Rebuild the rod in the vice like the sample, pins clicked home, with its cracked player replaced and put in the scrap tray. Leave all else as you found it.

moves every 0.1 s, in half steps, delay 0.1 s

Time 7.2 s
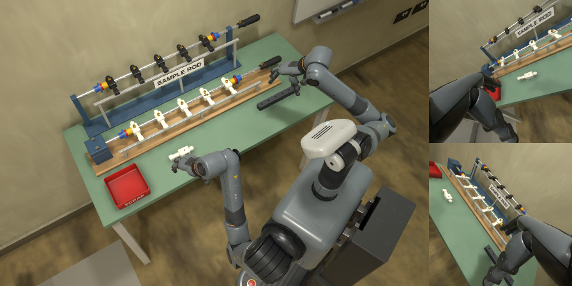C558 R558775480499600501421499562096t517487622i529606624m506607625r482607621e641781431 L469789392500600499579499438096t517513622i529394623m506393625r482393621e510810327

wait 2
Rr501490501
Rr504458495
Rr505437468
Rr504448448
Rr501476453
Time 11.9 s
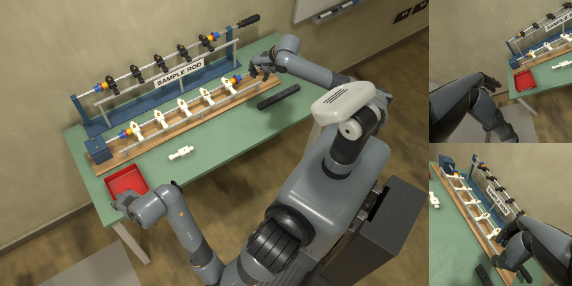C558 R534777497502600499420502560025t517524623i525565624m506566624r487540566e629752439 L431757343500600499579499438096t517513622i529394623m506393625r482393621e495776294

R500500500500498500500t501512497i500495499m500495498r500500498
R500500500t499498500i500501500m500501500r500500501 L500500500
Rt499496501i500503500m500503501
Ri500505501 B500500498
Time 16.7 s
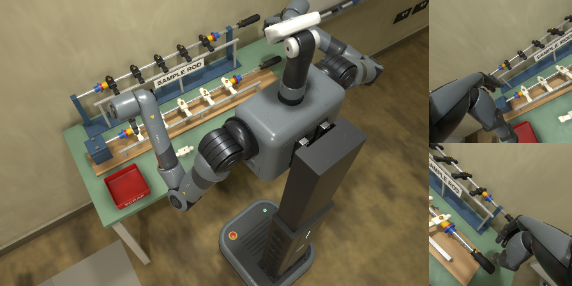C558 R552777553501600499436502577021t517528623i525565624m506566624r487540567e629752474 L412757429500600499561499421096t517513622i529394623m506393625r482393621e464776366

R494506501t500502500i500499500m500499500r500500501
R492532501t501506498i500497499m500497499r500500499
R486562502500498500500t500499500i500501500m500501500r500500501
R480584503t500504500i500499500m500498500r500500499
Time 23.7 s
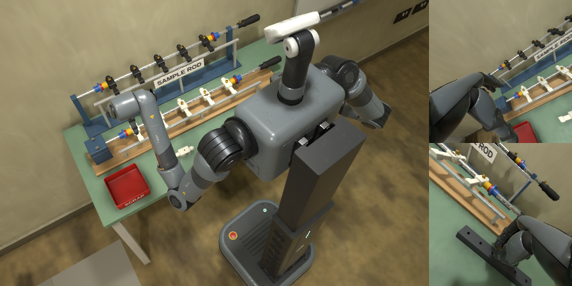C558 R559832521500600501443499582003t517536623i524554625m506556625r486543556e632766435 L412757429500600499561499421096t517513622i529394623m506393625r482393621e464776366

R500510500
R500510500
hold
hold
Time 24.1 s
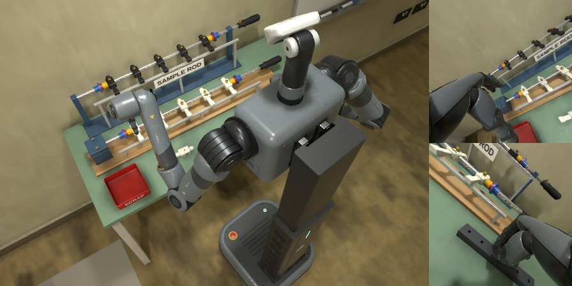C558 R559834522500600501443499582003t517536623i524554625m506556625r486543556e631766435 L412757429500600499561499421096t517513622i529394623m506393625r482393621e464776366

hold
R500512500
R500522500t502510497i500495498m500495497
R500518500t501503499i500498499m500498499
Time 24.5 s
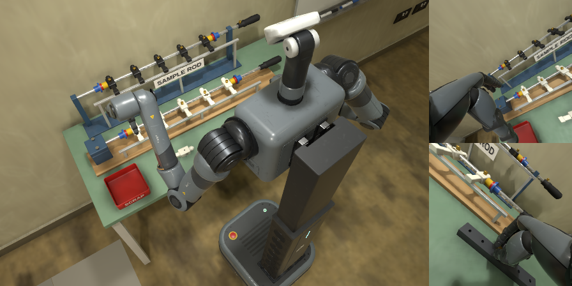C558 R559836522500600501443499582003t517536623i524554625m506556625r486543556e630767435 L412757429500600499561499421096t517513622i529394623m506393625r482393621e464776366

R500508500t500499500i500501500m500501500
Rt500499500i500501500m500501500
Rt500499500i500503500m500502500
Rt500498500i500503500m500503500
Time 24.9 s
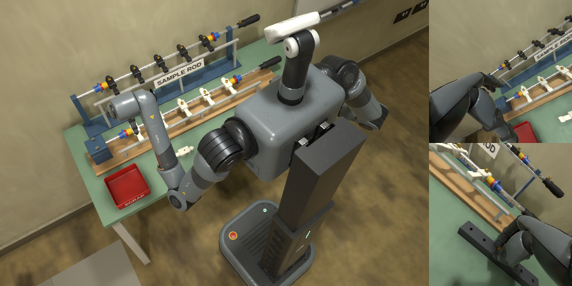C558 R559837522500600501443499582006t517533624i524555625m506557625r486543556e630767435 L412757429500600499561499421096t517513622i529394623m506393625r482393621e464776366

R500500500i500503500
R499482504t500493500i501512500m500508500r500499503
R498464514t500488500i502518500m500513500r500499505
R495452539500502500500t500484500i502518500m500516500r500499505
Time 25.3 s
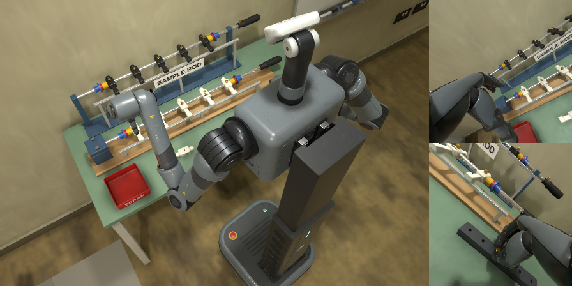C558 R559835522500600501443499582017t517529624i525562624m506563625r487542557e630767435 L412757429500600499561499421096t517513622i529394623m506393625r482393621e464776366

R494452561i501513500m500513500r500499505
R490450578500504500500t500494500r500499505
R489450586500504500500m500503500r500499505
R489452590500504500500
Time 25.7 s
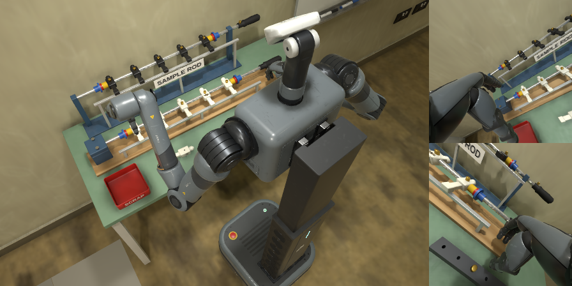C558 R557824536500600501445499584046t517516624i526578624m506578625r487541564e630766445 L412757429500600499561499421096t517513622i529394623m506393625r482393621e464776366

R489456588500504500500
R489462588500504500500
R489468584500504500500
R490478566500504500500
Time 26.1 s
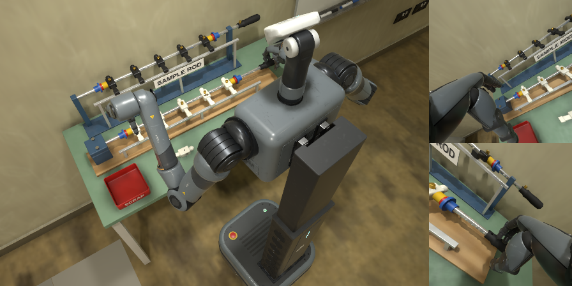C558 R555815555499600501447499585046t516516624i526578624m506578625r487541566e625765461 L412757429500600499561499421096t517513622i529394623m506393625r482393621e464776366

R494486547
R497494523502502500500
hold
hold
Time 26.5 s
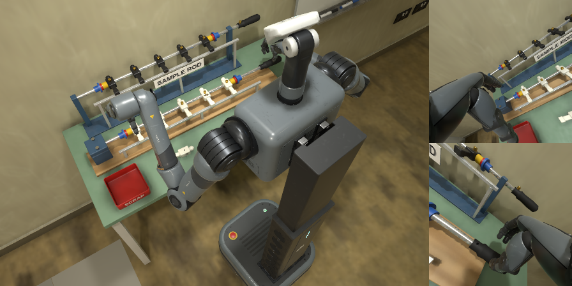C558 R554813563500600501449499586046t516516624i526578624m506578625r487541566e620763470 L412757429500600499561499421096t517513622i529394623m506393625r482393621e464776366

hold
R500500500
R500500502
hold
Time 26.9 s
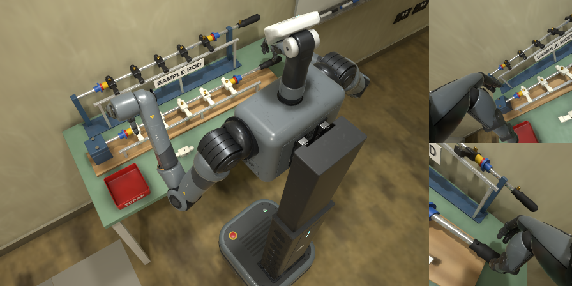C558 R554813563500600501449499586046t516516624i526578624m506578625r487541566e620764469 L412757429500600499561499421096t517513622i529394623m506393625r482393621e464776366

hold
R500516500
R500534500
R500542500
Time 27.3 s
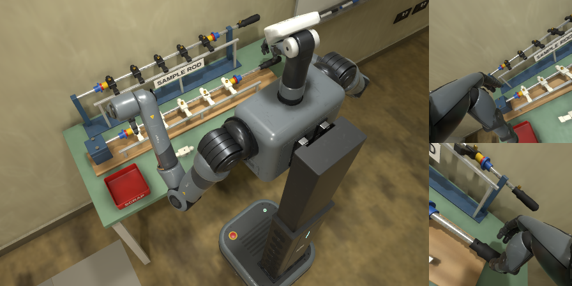C558 R554815563499600501449499586046t516516624i526578624m506578625r487541566e620764469 L412757429500600499561499421096t517513622i529394623m506393625r482393621e464776366

R500542500
R502538500
R502530500t500504500i500498500m500497500
R500520500t500510500i499492500m500491500
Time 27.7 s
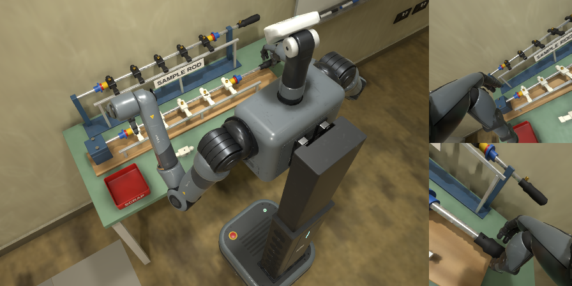C558 R554824564500600501449499586046t516516624i526578624m506578625r487541566e618766469 L412757429500600499561499421096t517513622i529394623m506393625r482393621e464776366

Rt500513500i499488500m500488500
Rt500512500i499488500m500488500
R500500500t501502499i500500499m500500499
Rt502514496i500498499m500496497r500500498
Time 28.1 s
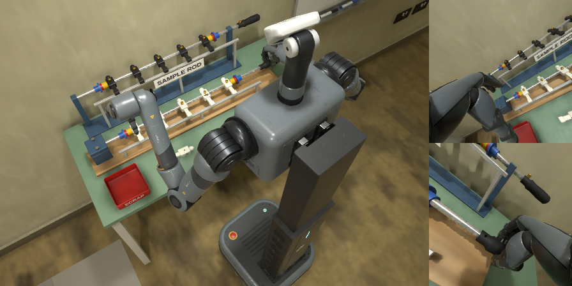C558 R554825564499600501449499586029t516523625i525569625m506569626r487541566e617766468 L412757429500600499561499421096t517513622i529394623m506393625r482393621e464776366

Rt503526491i499492497m500490495r500500497
R500500500t503532489i499487497m500486495
Rt503530489r500500497
Rt503531489i499485496m500484494r500500497
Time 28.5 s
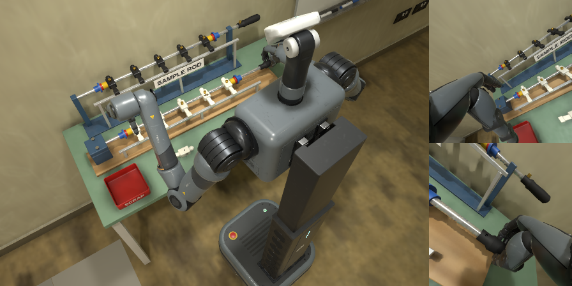C558 R554826563499600501449499586027t517526623i526569624m506569624r487541564e617767468 L412757429500600499561499421096t517513622i529394623m506393625r482393621e464776366

hold
R502498504r500500497
R518498512
R535500522
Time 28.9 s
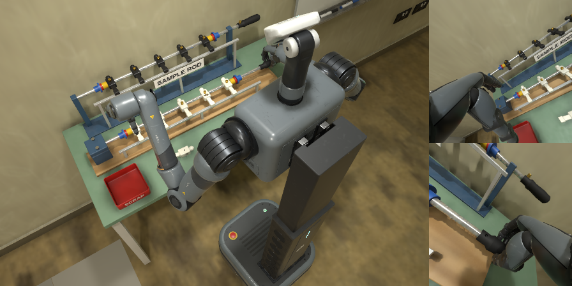C558 R554826564499600501449499586027t516526623i526569624m506569624r487541560e617766468 L412757429500600499561499421096t517513622i529394623m506393625r482393621e464776366

R555500533r500501498
R564500540
R564506540
R553518536r500501498
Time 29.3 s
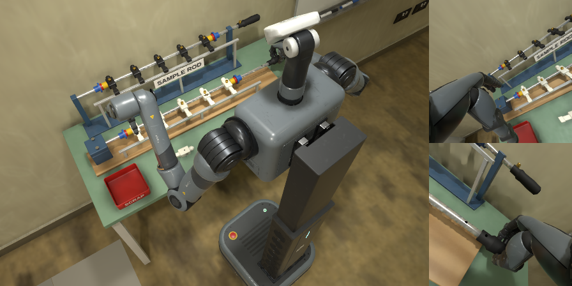C558 R566826571499600501449499586027t516526623i526569624m506569624r487542558e620763471 L412757429500600499561499421096t517513622i529394623m506393625r482393621e464776366

R539542533
R526562531
R513562521
R506550511
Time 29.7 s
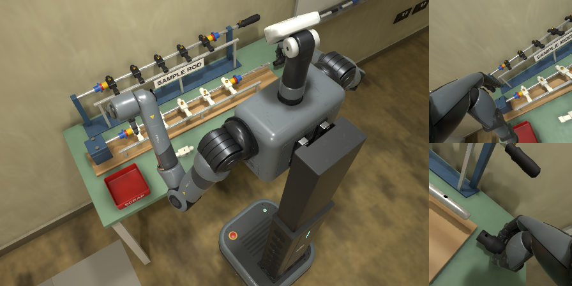C558 R574836578499600501449499586027t516526623i526569624m506569624r486542556e617761476 L412757429500600499561499421096t517513622i529394623m506393625r482393621e464776366

R500534502
R502522500
R500510498
hold
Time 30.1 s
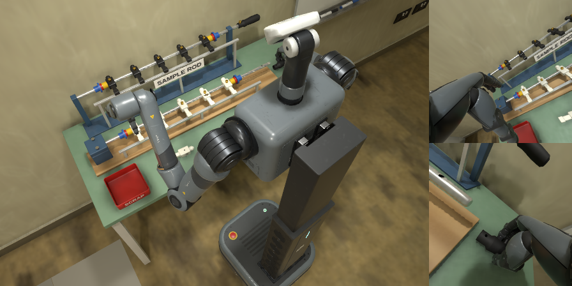C558 R574843579499600501449498586027t516526623i526569624m506569624r486542556e611763478 L412757429500600499561499421096t517513622i529394623m506393625r482393621e464776366

hold
hold
Rt502516496i499493499m500492498
Rt500501500i500500501m500499500
Rt500499500i500501500m500501500
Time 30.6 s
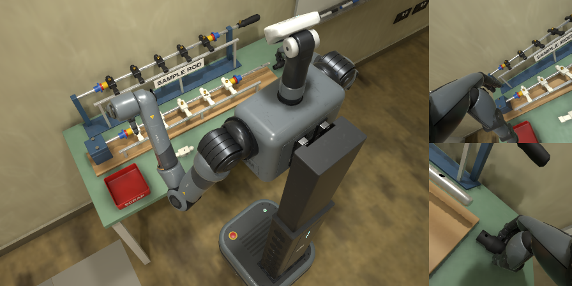C558 R574843579499600501449498586028t516526623i526569625m506570625r486542556e611763478 L412757429500600499561499421096t517513622i529394623m506393625r482393621e464776366

Rt500498500i500501500m500501500
Rt500498499i500502499m500501499
Rt500497500i500502500m500502500
Rt500497500i500503500m500503500
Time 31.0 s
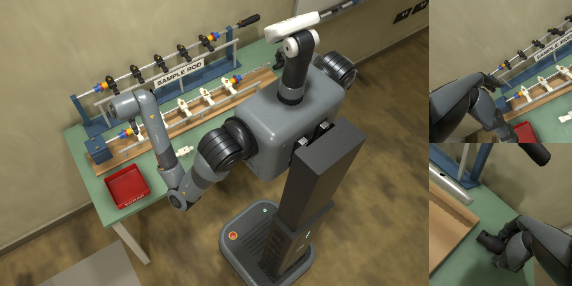C558 R574843579499600501449499586032t515523623i526572624m506572624r486542556e611763478 L412757429500600499561499421096t517513622i529394623m506393625r482393621e464776366

Ri500502500m500503500
R500490500t501497500i500500499m500501500r500499503
R500478500t501498500i500499500r500498506
R500464500i500500501r500497507
